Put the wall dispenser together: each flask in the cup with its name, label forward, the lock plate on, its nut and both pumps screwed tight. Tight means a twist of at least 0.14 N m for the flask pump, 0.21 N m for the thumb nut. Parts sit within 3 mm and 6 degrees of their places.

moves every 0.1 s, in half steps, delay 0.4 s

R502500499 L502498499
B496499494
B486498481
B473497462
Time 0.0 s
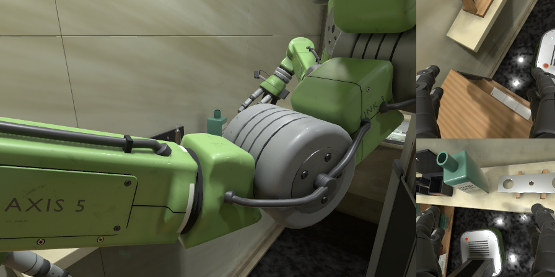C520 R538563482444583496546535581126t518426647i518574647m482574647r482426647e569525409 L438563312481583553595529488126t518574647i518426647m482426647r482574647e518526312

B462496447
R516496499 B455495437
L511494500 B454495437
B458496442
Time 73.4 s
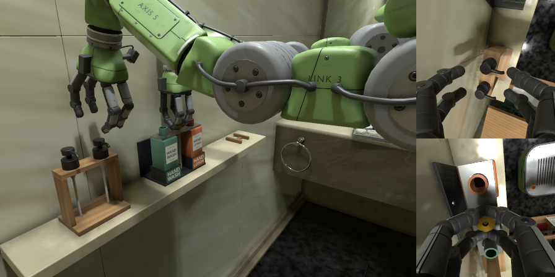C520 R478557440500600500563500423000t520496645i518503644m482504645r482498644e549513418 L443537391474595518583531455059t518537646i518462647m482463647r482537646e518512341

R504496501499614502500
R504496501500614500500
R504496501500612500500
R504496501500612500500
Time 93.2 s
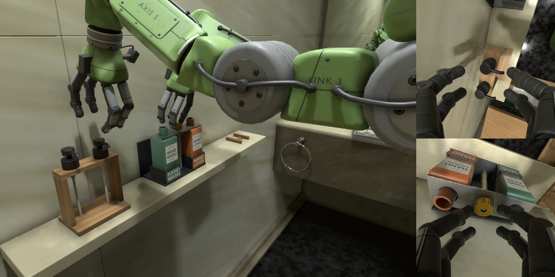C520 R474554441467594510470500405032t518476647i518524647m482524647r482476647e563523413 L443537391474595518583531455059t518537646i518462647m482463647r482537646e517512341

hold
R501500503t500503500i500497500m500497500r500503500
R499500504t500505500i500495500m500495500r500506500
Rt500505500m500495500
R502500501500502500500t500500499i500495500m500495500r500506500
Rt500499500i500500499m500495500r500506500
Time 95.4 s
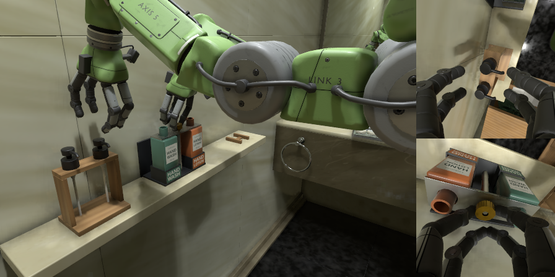C520 R474556442468594511467500406021t519482646i518519646m482506646r482497646e563524413 L443537391474595518583531455059t518537646i518462647m482463647r482537646e517512341

R503498502499534502500
R503498502500536500500t500524488i500465481m500466477r500534475
R503498502500536500500t500527486i500463478m500464473r500537472
R504498501500536500500
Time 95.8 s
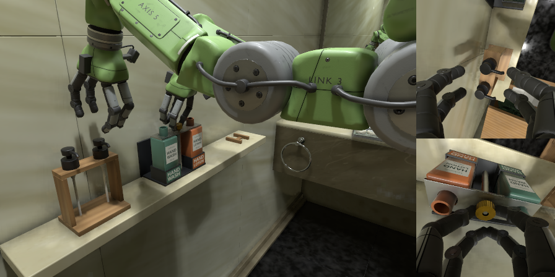C520 R474556442469594514458500409020t518482646i518518646m482506646r482497646e563523412 L443537391474595518583531455059t518537646i518462647m482463647r482537646e517512341

R506498502500538500500i500463479
R506498502500538500500m500464474
R506496502500538500500
R505496503500536500500
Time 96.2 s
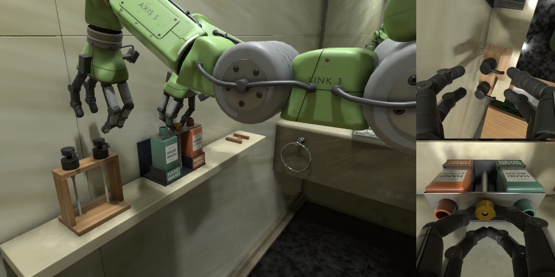C520 R474556443473594520439500421019t517482646i518517645m482506646r482497646e562522411 L443537391474595518583531455059t518537646i518462647m482463647r482537646e517512341

R503498502502528501500
R504498501502520501500
R504498501500516500500
R504498501500514500500
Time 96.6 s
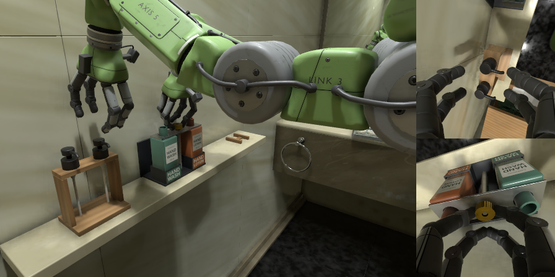C520 R475556443479594527421500439019t517482646i518517645m482506646r482497646e560520410 L443537391474595518583531455059t518537646i518462647m482463647r482537646e518512341

R504498501500514500500t503528486i499464480
R504498501500514500500i499464480
R504498501500516500500i498464480
R503498499500500500500i498464480
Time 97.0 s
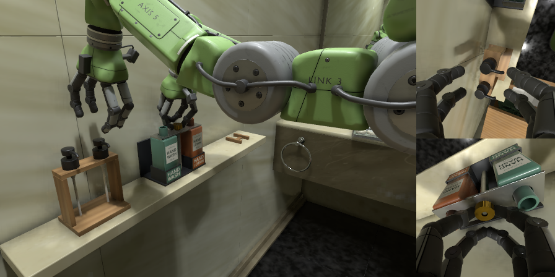C520 R475556444483594529414500450020t516482646i518517645m482506646r482497646e559519409 L443537391474595518583531455059t518537646i518462647m482463647r482537646e517512341

Ri498464480
Rt502528485i498464480
Ri498464480
Ri498464480
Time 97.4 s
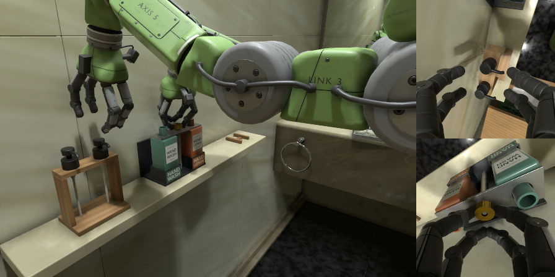C520 R476556444485594531410500456020t517481646i518517645m482506646r482497646e558518409 L443537391474595518583531455059t518537646i518462647m482463647r482537646e517512341

Rt501526487i498467482m500467477r500534475 Lt500499500i500501500m500501500r500499500
Rt501512495i499484494m500483492r500517491 L501502503497502498500t500494500i500507500m500507500r500494500
Rt500499500i500500501m500500501r500500501 L497508505494504494500t500488500i500512500m500512500r500488500
Ri500501500m500501500r500499500 L493512507490508489500t500488500i500512500m500512500r500488500
Rt500499500i500501500m500501499r500499499 L489516510487510484500t500488500i500512500m500512500r500488500
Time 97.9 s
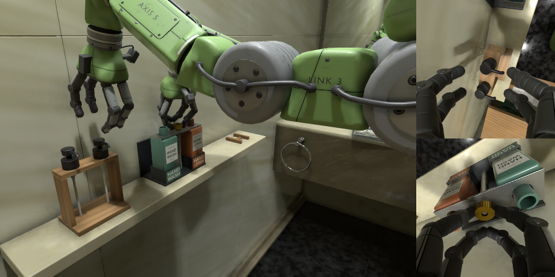C520 R476556444484594530412500453020t517481646i518517645m482506646r482497646e558518409 L443537391474595518583531455059t518537646i518462647m482463647r482537646e517512341

R504488498t500499500i500501500m500501499r500499499 L488524511481514478500t500496499i500508498m500508498r500493499
R507470497t500497499i500503499m500503499r500497499 L487530513479516474500t500500501i500501500m500501500r500500501
R524450504499500502500t501494500i500507500m500511500r500490500 L489538510482514476500t500499500i500501500m500501500r500499500
R550436516t501495500i500506500m500512500r500484500 L495548504488510485500t500489497i500515496m500515496r500485496
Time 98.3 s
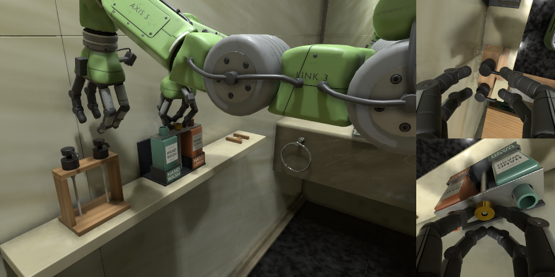C520 R476556444484594530412500453025t517479647i518519646m482508647r482495647e558518409 L442539392480597514583524450036t518525646i518473647m482474647r482526646e515510343

R581440536496500502500t501499501i500503501m500510501 L503550499495506492500t500497500i500502500m500502500r500497500
R607454553495500504500t501502500i500499501 L507542500t500493498i500510497m500510497r500490497
R622470565495498504500t500504500i500497501 L506530499t500504502i500494502m500494502r500506502
R625480572495498504500t500503500 L504520501
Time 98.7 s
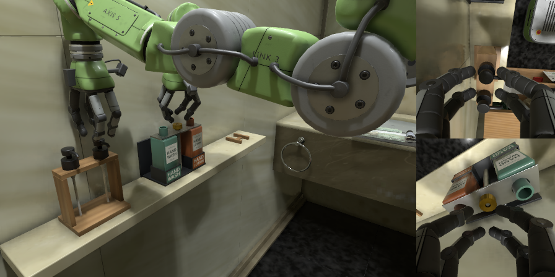C520 R478549444483594530412499453033t518474646i518524646m482514646r482489646e559517409 L439547394498600501580502440028t518522647i518478646m482478646r482522646e504502350

R624486573493500503500m500501500 L503512499i500493502m500493502
R621486571494500501500e565510514
R611486565496500502500e554508512 L500500500i500499500
R597488556497500501500e542504508
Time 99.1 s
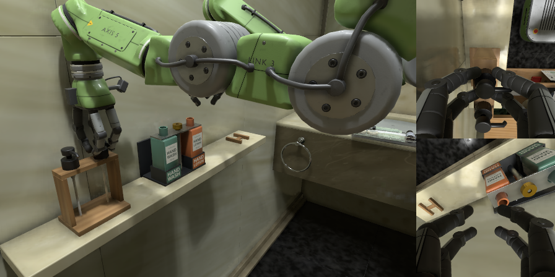C520 R503540457479594527412494452031t518477647i518523647m482521647r482478646e577519413 L440556394501600500579500438020t518518646i518483646m482483646r482517646e503506351

R575490542497500501500e529498507
R551492528e517498506
R527496513e508500503
R511500505e502500501
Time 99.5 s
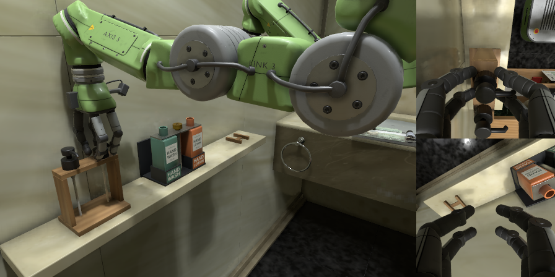C520 R523538469477594524412491453030t518477647i518523647m482522647r482478646e587520415 L440557394500600500579500438024t518520647i518480646m482480646r482520646e503507351

Re499500502
hold
hold
hold
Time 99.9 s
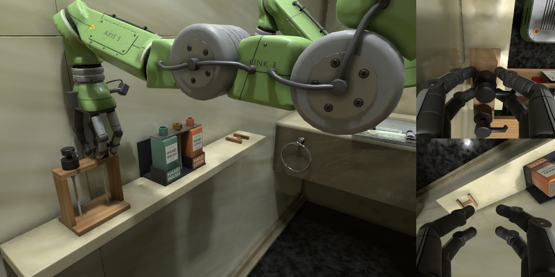C520 R532536474477595523413490452030t518477647i518523647m482522647r482478646e592520415 L440557394500600500579500438024t518520647i518480646m482480646r482520646e503506351

L504498498t500496500i500503500m500503500r500496500
Lt500494500i500504500m500504500r500495500
Li500504500m500505500
L503498499t500494500i500504500m500505500r500495500
Lt500495500i500504500m500505500r500495500
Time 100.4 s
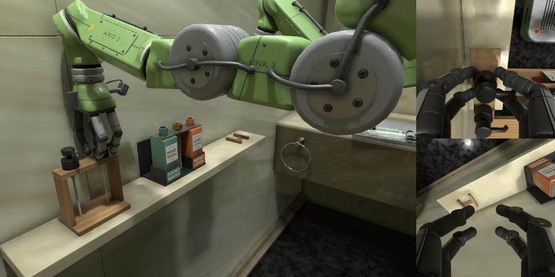C520 R532537475477595523413490453030t518477647i518523647m482522647r482478646e592520415 L440557394500600500579500438024t518520647i518480646m482480646r482520646e503506351

Lt500494500i500504500m500505500r500495500
Lt500500499i500502500m500499500r500500499
L501496498t500494497i500508497m500509496r500491496
L501480498t500488494i500517492m500518492r500483492
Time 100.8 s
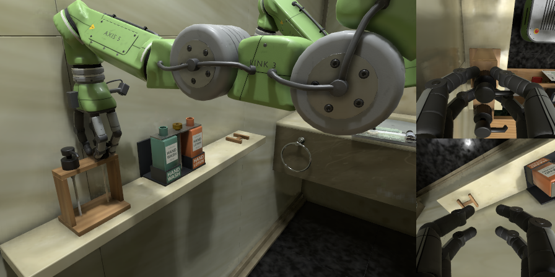C520 R532537475477595523413490453030t518477647i518523647m482522647r482478646e592520415 L440557394500600500579500438011t518512647i518485647m482485647r482514647e503507351

L501460498t500483492i500523489m500524488r500477489
L501428498i500521490
L504404498m500521490
Re499502502 L504380498e489424510
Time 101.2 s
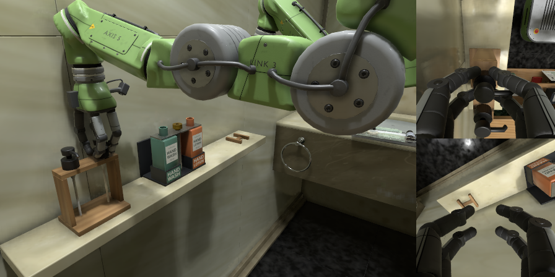C520 R532537475477595523413490453030t518477647i518523647m482522647r482478646e592520415 L440556394500600500579500438008t519511646i518486646m482486646r482512646e503506351

L509370501502500501500
L532380509509500508500e520448499
L566404519517498514500e553486484
L600444534520498518500
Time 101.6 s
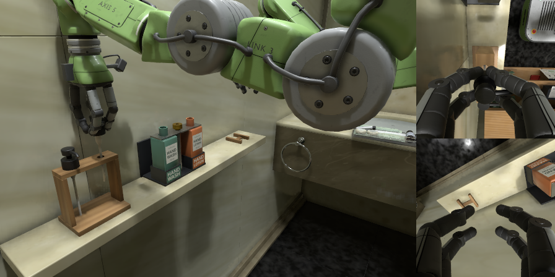C520 R532537475477595523413490453030t518477647i518523647m482522647r482478646e592520415 L440540394500600500579500439002t520507645i518489645m482488645r482511646e502498352

L617476552521500516500
R504498498 L617498574516500513500
L608504591510498507500
Re499498502 L593506606503498499500e524518554
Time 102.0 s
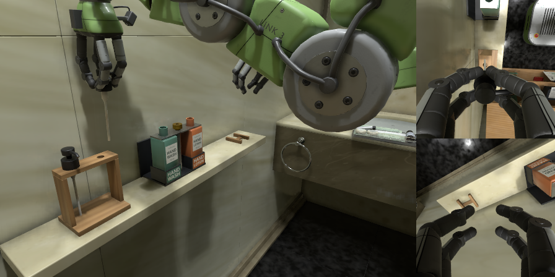C520 R531537475477595523412490453030t518477647i518523647m482522647r482478646e592521416 L448518397492599509579511440002t520507645i518489645m482488645r482510645e507488350

L582504613496500495500e512492570
L566500622490500489500
L555498624484500485500
L537502615482500484500
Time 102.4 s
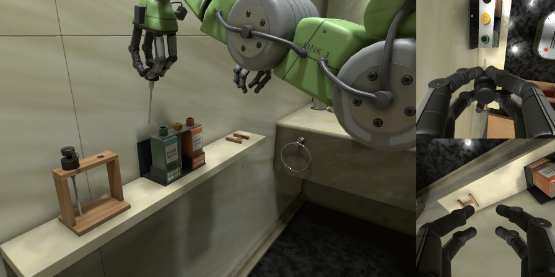C520 R532536474477595523413490453030t518477647i518523647m482522647r482478646e592521416 L471517413484597518578524442002t520507645i518489645m482488645r482510645e522497351

L521502600484500485500
L509508568489498488500
L503512535494500491500
L502512511
